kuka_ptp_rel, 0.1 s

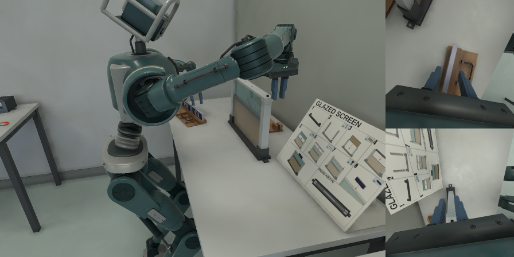R joints 117 32 -103 85 -67 94 133, 496 -154 311, 0 0 -100, -99 -14 0, 22. L joints 88 103 -102 113 -76 69 -71, 308 431 105, 9 -33 -94, -97 -24 -1, 42. Torso joints 347. Base. Camera 49 -962 608, 14 89 -43, 98 -18 -5

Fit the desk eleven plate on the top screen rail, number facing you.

R: PTP_REL {A1 0.03, A2 0.05, A3 0.01, A4 0.08, A5 0.00, A6 0.00, A7 0.03}
L: PTP_REL {A1 -1.06, A2 -0.67, A3 -1.24, A4 -0.30, A5 -0.45, A6 -2.26, A7 -0.25}
